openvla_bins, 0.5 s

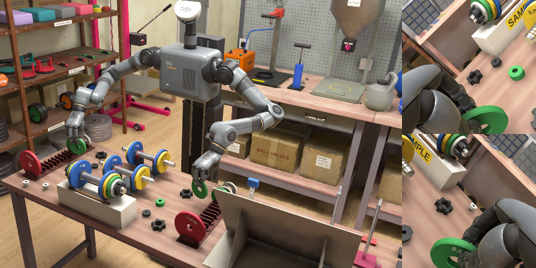R -584 30 1850, -7 94 34, -22 32 -92, 5, tips 16 36 123, 24 57 125, 6 58 124, -13 42 57. L -7 193 1574, -12 93 36, 70 -18 70, 5, tips 17 -32 123, 24 -54 125, 6 -54 124, -13 -41 58. Base. Camera 972, 5 -90 -43

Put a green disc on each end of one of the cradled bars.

159 142 103 134 64 98 0 128 128 128 128 128 128 128 128 128 128 128 128 87 121 137 125 192 159 0 128 128 128 128 128 128 128 128 128 128 127 127 128 128 128
